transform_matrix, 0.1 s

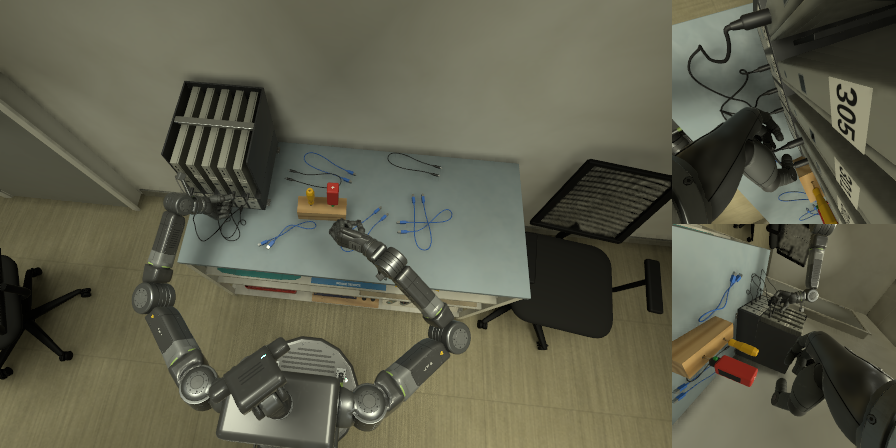R 579 -114 281, 91 21 -37, -22 97 0, 12, tips 17 28 107, 17 66 107, 7 44 74, -10 40 66, -21 39 59. L 672 295 145, 43 -85 -30, -1 -33 94, 12, tips 18 -28 107, 17 -66 108, 6 -43 74, -10 -41 66, -22 -39 59. Base. Camera 159 -122 1354, 35 3 -93, 11 -99 1
right matrix: -0.360 -0.224 0.906 0.579 -0.083 0.975 0.208 -0.114 -0.929 -0.001 -0.369 0.281; gripper: 0.012; thumb: 0.017 0.028 0.107; index: 0.017 0.066 0.107; middle: 0.007 0.044 0.074; ring: -0.010 0.040 0.066; little: -0.021 0.039 0.059
left matrix: 0.903 -0.013 0.430 0.672 0.402 -0.333 -0.853 0.295 0.154 0.943 -0.295 0.145; gripper: 0.012; thumb: 0.018 -0.028 0.107; index: 0.017 -0.066 0.108; middle: 0.006 -0.043 0.074; ring: -0.010 -0.041 0.066; little: -0.022 -0.039 0.059
base: 0.000 0.000 0.000

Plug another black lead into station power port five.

right gripper: 0.013; thumb: 0.017 0.027 0.107; middle: 0.007 0.044 0.073
left matrix: 0.902 -0.016 0.431 0.665 0.401 -0.335 -0.853 0.309 0.158 0.942 -0.296 0.149; thumb: 0.017 -0.028 0.107; index: 0.017 -0.067 0.108; little: -0.021 -0.039 0.059
